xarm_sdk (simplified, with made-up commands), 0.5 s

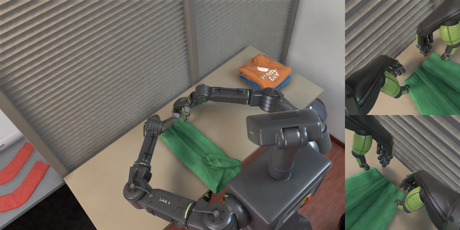R 607 -71 45, -6 15 -99, 96 29 -1, 36, tips 15 22 124, 21 72 125, 4 73 125, -13 73 122, -28 75 110. L 615 46 49, -3 -15 -99, -96 28 -1, 36, tips 15 -22 124, 21 -72 125, 4 -73 125, -13 -73 122, -28 -76 110. Base. Camera -174 439 1290, 52 -31 -79, -63 -77 -12
right.set_servo_cartesian([606.9, -70.8, 45.0, -179.4, -9.3, 106.7])
right.set_gripper_position(318)
right.move_thumb(14.9, 21.5, 124.4)
right.move_index(21.3, 72.4, 125.4)
right.move_middle(3.9, 72.5, 125.4)
right.move_ring(-12.5, 72.7, 121.6)
right.move_little(-27.8, 74.6, 109.6)
left.set_servo_cartesian([615.3, 46.3, 49.3, -179.5, -8.7, -106.3])
left.set_gripper_position(318)
left.move_thumb(15.0, -21.5, 124.1)
left.move_index(20.9, -72.2, 125.5)
left.move_middle(4.1, -72.6, 125.1)
left.move_ring(-12.5, -73.1, 121.8)
left.move_little(-27.6, -75.5, 109.5)
base.move(0.0, 0.0, 0.0)

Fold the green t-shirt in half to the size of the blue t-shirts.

right.set_servo_cartesian([608.8, -70.0, 30.8, -179.4, -9.2, 106.6])
right.set_gripper_position(321)
right.move_thumb(15.0, 21.3, 124.4)
right.move_index(21.2, 71.6, 125.3)
right.move_middle(4.0, 72.6, 125.4)
right.move_ring(-12.5, 72.8, 121.6)
right.move_little(-27.9, 73.8, 109.6)
left.set_servo_cartesian([616.4, 44.8, 34.4, -179.5, -8.7, -106.3])
left.set_gripper_position(317)
left.move_thumb(15.2, -21.3, 124.0)
left.move_index(21.0, -72.6, 125.7)
left.move_middle(4.1, -73.4, 125.2)
left.move_ring(-12.6, -73.4, 121.8)
left.move_little(-27.6, -75.8, 109.5)
base.move(-0.2, -0.1, 0.0)
